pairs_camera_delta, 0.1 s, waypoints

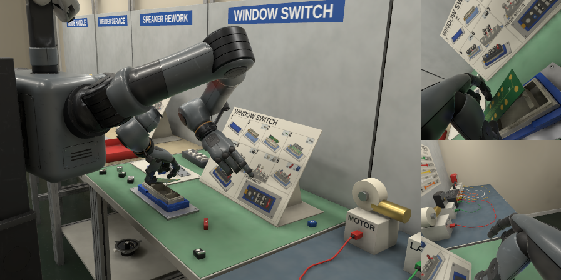R 92 82 1090, 62 74 25, 9 25 -96, 45, tips 17 4 124, 27 88 125, 6 44 75, -13 40 66. L -158 127 1260, -12 85 50, -72 27 -64, 22, tips 17 -20 107, 26 -73 109, 6 -44 69, -13 -41 61. Base. Camera 521, 2 -97 -26

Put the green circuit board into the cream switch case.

R: position x=+0 y=+0 z=+0 rotation rx=-0.1 ry=+0.0 rz=-0.1 grip=+1 thumb thumb_x=+0 thumb_y=-1 thumb_z=+0 index index_x=+0 index_y=+0 index_z=+0 middle middle_x=+0 middle_y=+0 middle_z=+0 ring ring_x=+0 ring_y=+0 ring_z=-1 | L: position x=+0 y=+8 z=+2 rotation rx=+2.1 ry=+0.1 rz=+1.7 grip=-2 thumb thumb_x=+0 thumb_y=-1 thumb_z=+0 index index_x=+0 index_y=+3 index_z=-1 middle middle_x=+0 middle_y=+0 middle_z=+0 ring ring_x=+0 ring_y=+0 ring_z=+1 | base forward=+1 left=+0 turn_left=+0.0
